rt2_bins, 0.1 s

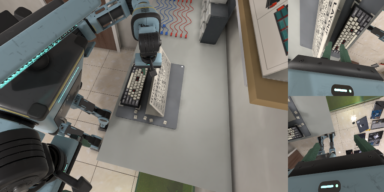R 344 -262 335, 0 0 -100, 0 -100 0, 110. L 436 204 186, -3 12 -99, -97 -23 0, 26. Base. Camera 530 -233 770, -12 46 -88, 97 24 -1

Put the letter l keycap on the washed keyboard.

0 128 128 128 128 128 128 0 138 114 129 128 128 99 195 128 128 128
